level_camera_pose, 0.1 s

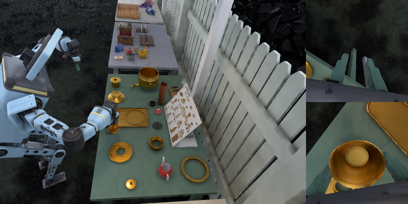R -189 1056 873, 0 100 -1, 48 1 88, 95. L -558 935 1407, 0 100 0, -52 0 85, 35. Base. Camera 1155, 6 67 74, 100 -9 0
R453764468500600499548501588095 L361734602500600500448500585035 B500500500

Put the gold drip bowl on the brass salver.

R451764484500600500548500588085
